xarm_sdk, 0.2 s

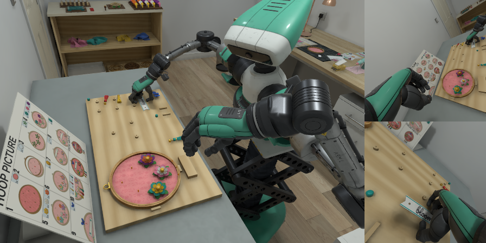R 515 -277 834, 1 0 -100, 98 18 1, 25, tips 17 19 106, 16 75 108, 7 44 74, -10 40 66, -21 39 60. L 440 382 1157, 20 -16 -97, -77 59 -26, 12, tips 15 -33 125, 21 -60 125, 4 -60 126, -12 -61 122, -28 -63 109. Base. Camera 583 724 1504, -21 -76 -61, -97 22 6
right.set_servo_cartesian([515.3, -277.4, 834.4, 179.5, -0.1, 100.1])
right.set_gripper_position(223)
right.move_thumb(16.8, 19.0, 106.4)
right.move_index(16.4, 74.7, 107.8)
right.move_middle(6.5, 43.7, 73.8)
right.move_ring(-10.0, 39.9, 65.6)
right.move_little(-21.2, 39.3, 59.5)
left.set_servo_cartesian([440.0, 382.4, 1156.6, -165.1, -0.5, -127.6])
left.set_gripper_position(106)
left.move_thumb(14.7, -33.3, 124.7)
left.move_index(21.0, -60.1, 125.3)
left.move_middle(4.1, -60.3, 125.6)
left.move_ring(-12.5, -61.1, 121.8)
left.move_little(-27.5, -63.0, 109.3)
base.move(0.0, 0.0, 0.0)

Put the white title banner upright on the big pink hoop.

right.set_servo_cartesian([515.5, -278.4, 831.1, 179.5, -0.1, 100.1])
right.set_gripper_position(229)
right.move_thumb(16.5, 19.2, 106.7)
right.move_index(16.3, 74.4, 108.1)
right.move_middle(6.5, 43.7, 73.9)
right.move_ring(-10.0, 39.9, 65.8)
right.move_little(-20.9, 39.3, 59.5)
left.set_gripper_position(107)
left.move_thumb(14.6, -32.9, 124.6)
left.move_index(21.0, -60.1, 125.6)
left.move_middle(4.1, -60.5, 125.7)
left.move_ring(-12.5, -60.8, 121.8)
left.move_little(-27.3, -63.4, 109.3)
base.move(-0.1, -0.1, 0.0)
